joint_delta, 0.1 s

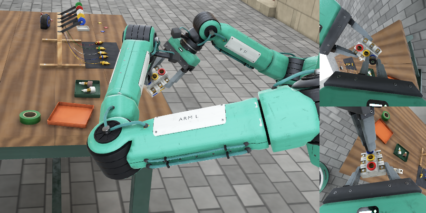R joints 60 18 -52 96 -129 83 -35, 677 13 153, 41 41 -82, 90 -3 44, 70. L joints 62 35 -55 99 -107 70 -106, 674 84 165, 34 -55 -76, -24 73 -64, 22. Torso joints 590. Camera -167 980 657, 59 -68 -43, -72 -68 9

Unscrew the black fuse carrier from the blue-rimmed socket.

R500500500501499500501488 L481490528500488516770491
